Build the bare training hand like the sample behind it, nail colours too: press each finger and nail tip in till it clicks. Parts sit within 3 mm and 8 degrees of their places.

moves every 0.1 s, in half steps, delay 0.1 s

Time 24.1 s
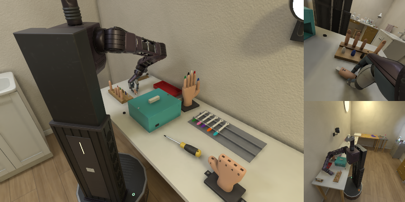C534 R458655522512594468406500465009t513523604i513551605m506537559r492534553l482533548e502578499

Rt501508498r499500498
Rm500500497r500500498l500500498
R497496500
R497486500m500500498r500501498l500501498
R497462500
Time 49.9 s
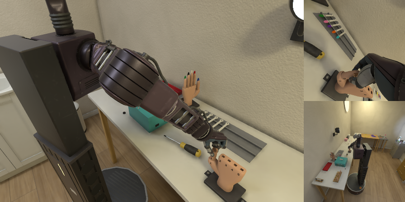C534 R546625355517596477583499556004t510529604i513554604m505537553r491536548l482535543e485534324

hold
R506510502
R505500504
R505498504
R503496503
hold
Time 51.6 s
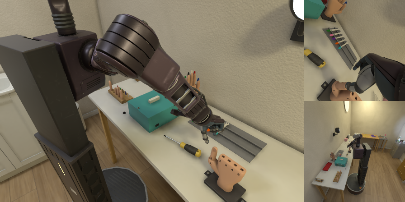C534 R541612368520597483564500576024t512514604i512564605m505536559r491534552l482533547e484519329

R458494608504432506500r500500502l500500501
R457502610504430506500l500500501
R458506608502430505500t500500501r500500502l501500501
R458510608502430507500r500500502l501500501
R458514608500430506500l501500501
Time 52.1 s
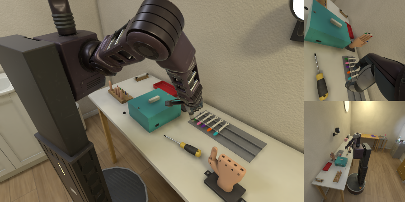C534 R530612396520598498506500600023t513515605i513563605m505536562r491534555l482533548e500516341

R458516608500432506500l500500501
R459518604500434506500l500500501
R462518599500438506500
R470516578500452504500
R480510550501470503500
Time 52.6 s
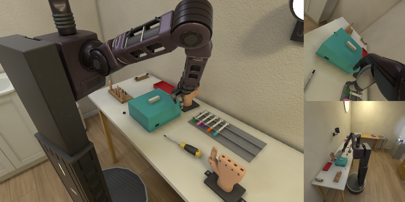C534 R520617422513599507452500588022t513515605i513563605m505536562r491534556l482533550e519519363

R491504524500484500500
R497500507
hold
hold
hold
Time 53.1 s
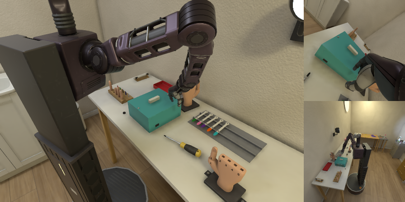C534 R519617425512599508446500584022t513515605i513563605m505536562r491534556l482533550e521519366

hold
R498500499
hold
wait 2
B500505503
B500517511
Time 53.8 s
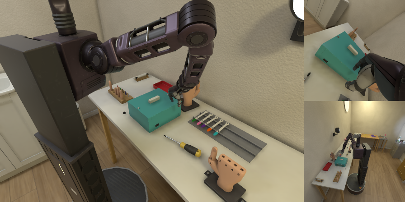C534 R519617425512599508446500584022t513515605i513563605m505536562r491534556l482533550e521519367

R496498505500500500500 B499532521
B499544528
B499550531
B499546529
B499535523
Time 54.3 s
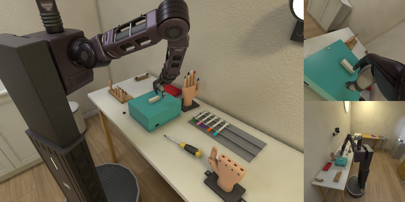C534 R494617450512599509437501578022t513515605i513563605m505536562r491534556l482533550e505519389

B499519512
hold
R506502494
hold
hold
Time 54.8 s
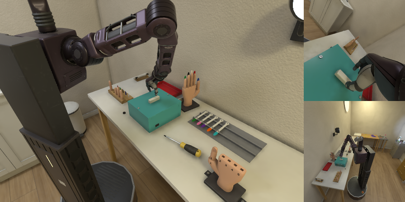C534 R493617451511599509436500577022t513515605i513563605m505536562r491534556l482533550e501520393

hold
hold
hold
hold
hold
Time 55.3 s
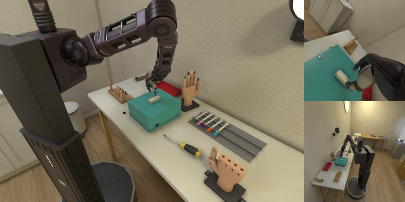C534 R492617451511599509436500577022t513515605i513563605m505536562r491534556l482533550e501519393

hold
hold
Re500508491
Re501514482
Re500516479
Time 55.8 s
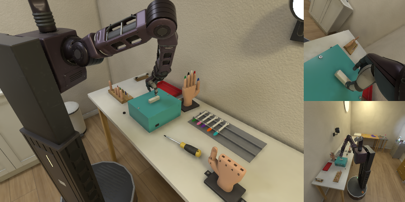C534 R492617451511599509436500577022t513515605i513563605m505536562r491534556l482533550e501521392

Re500516479
Re500518479
Re499520477
Re498520478
Re498522478
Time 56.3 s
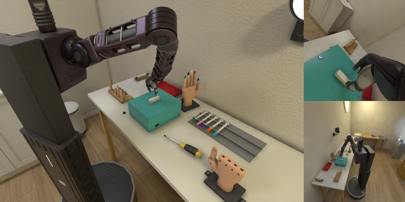C534 R492617451511599509436500577022t513515605i513563605m505536562r491534556l482533550e501525386

Re498524474
Re498528474
Re497528476
Re496528478
Re495528475
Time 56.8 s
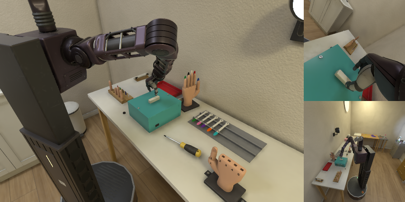C534 R492617451511599509436500577022t513515605i513563605m505536562r491534556l482533550e500532380

Re496528482
Re495528479
Re495528484
Re496524486
Re495524484
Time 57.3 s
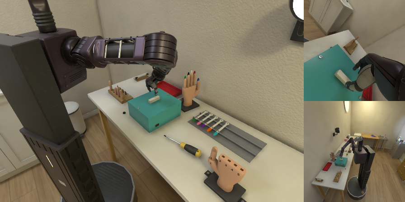C534 R492617451511599509436500577022t513515605i513563605m505536562r491534556l482533550e499539375

Re495524484
Re496520486
Re496520491
Re496524491
Re495522488
